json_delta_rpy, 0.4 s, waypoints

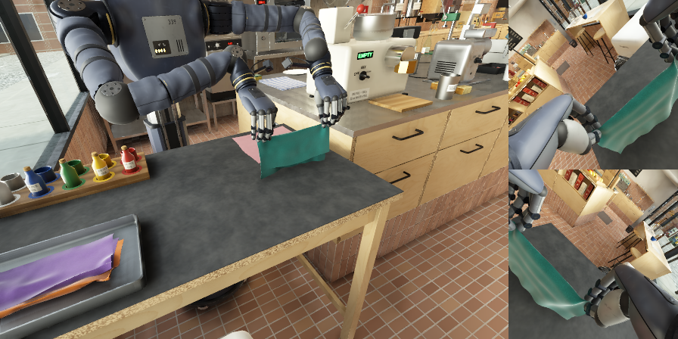R 495 85 143, 5 -1 -100, 100 -4 5, 0, tips 15 35 124, 21 50 125, 4 50 126, -13 47 121, -28 49 110. L 540 278 143, 5 -1 -100, -91 40 -5, 0, tips 15 -41 123, 21 -54 125, 4 -54 124, -13 -50 122, -27 -52 109. Base. Camera 1002 -326 422, -70 50 -51, 61 79 -6

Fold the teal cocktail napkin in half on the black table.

{"right": {"position": {"x": 18.0, "y": -4.0, "z": -15.5}, "rotation": {"roll": 0.0, "pitch": 0.1, "yaw": -0.1}, "thumb": {"thumb_x": 0.9, "thumb_y": 8.4, "thumb_z": -2.0}, "index": {"index_x": -1.3, "index_y": -6.7, "index_z": -1.9}, "middle": {"middle_x": -0.1, "middle_y": -3.2, "middle_z": -2.5}, "ring": {"ring_x": 0.0, "ring_y": 0.4, "ring_z": 0.1}, "little": {"little_x": 0.1, "little_y": 0.0, "little_z": 0.0}}, "left": {"position": {"x": 18.3, "y": -4.8, "z": -14.7}, "thumb": {"thumb_x": 0.7, "thumb_y": -5.5, "thumb_z": -1.9}, "index": {"index_x": -0.4, "index_y": 4.8, "index_z": -1.8}, "middle": {"middle_x": 0.1, "middle_y": 1.2, "middle_z": -0.6}, "ring": {"ring_x": 0.0, "ring_y": 0.1, "ring_z": 0.0}, "little": {"little_x": 0.4, "little_y": -0.7, "little_z": 0.0}}}
